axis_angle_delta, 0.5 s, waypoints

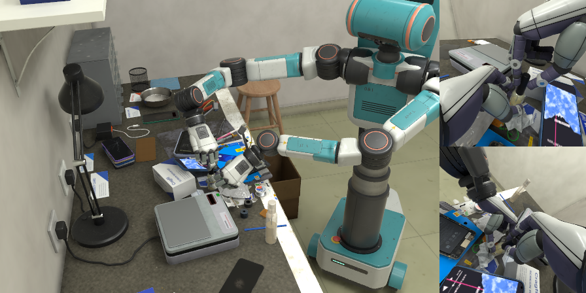R 552 -406 100, -1 -1 -100, 56 83 -1, 9, tips 15 37 121, 23 62 122, 6 60 122, -8 30 71, -17 31 62. L 556 -398 44, 9 -76 -64, -99 -12 0, 23, tips 15 -25 122, 24 -63 123, 7 -63 123, -8 -29 65, -17 -31 57. Camera 1483 226 909, -70 -45 -55, -51 86 -5

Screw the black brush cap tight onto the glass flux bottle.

right position: -0.1 0.2 0.1; rotation: 0.01 -0.02 -1.00 46.6; gripper: 0.0; thumb: 0.1 0.9 -0.3; index: 0.0 -0.3 -0.1; middle: 0.0 -0.5 -0.2; ring: 0.0 -0.1 -0.7; little: 0.1 0.0 -0.4
left position: 0.0 0.0 0.0; rotation: 0.57 -0.45 -0.69 0.3; gripper: 0.8; thumb: 0.1 -1.4 -0.4; index: -0.2 0.8 -0.2; middle: 0.0 0.5 -0.2; ring: 0.0 0.0 -0.1; little: 0.1 0.0 0.1
